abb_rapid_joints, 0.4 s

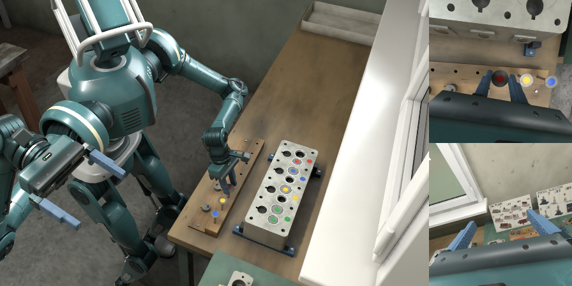R joints 15 80 58 121 -98 92 25, 344 -451 588, 96 -5 -27, -6 -100 -2, 110. L joints 56 24 -75 113 -136 96 72, 415 34 98, 30 -5 -95, -14 -99 0, 36. Torso joints 429. Base. Camera 688 -745 1142, -28 64 -71, 91 42 2
T_ROB_R: MoveAbsJ [14.6,80.0,57.9,121.3,-98.1,92.2,24.6], vmax, fine, tool0;
T_ROB_R: g_MoveTo 110.0;
T_ROB_L: MoveAbsJ [56.1,23.5,-75.1,113.0,-136.1,95.9,72.0], vmax, fine, tool0;
T_ROB_L: g_MoveTo 35.8;
Set_torso [429.1];
Set_base [0.0,0.0,0.0];

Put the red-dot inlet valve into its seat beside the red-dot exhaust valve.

T_ROB_L: MoveAbsJ [59.0,23.0,-72.3,115.0,-132.2,100.1,72.5], vmax, fine, tool0;
T_ROB_L: g_MoveTo 30.0;
